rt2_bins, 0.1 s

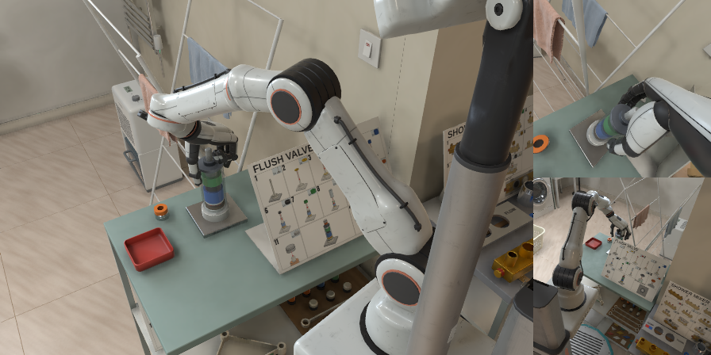R 730 -22 177, 1 0 -100, 21 -98 0, 82, tips 21 15 177, 34 118 178, 9 118 178, -14 57 93, -30 56 85. Base. Camera -233 575 1035, 60 -50 -62, -65 -76 -3

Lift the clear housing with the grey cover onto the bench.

0 128 128 128 128 128 128 110 128 131 128 128 125 128 128 126 128 128 128 128 128 128 128 128 128 128
